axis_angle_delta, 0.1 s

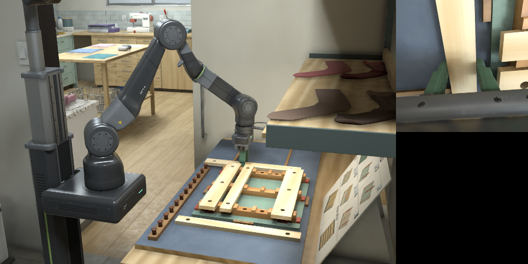R 531 218 36, 0 0 -100, -2 -100 0, 41. Base. Camera 858 -1387 685, -29 91 -30, 96 30 -2

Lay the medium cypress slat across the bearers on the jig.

position: 0.0 0.0 0.1; rotation: 0.42 -0.91 0.00 0.4; gripper: 0.4
base: 0.0 0.0 0.0
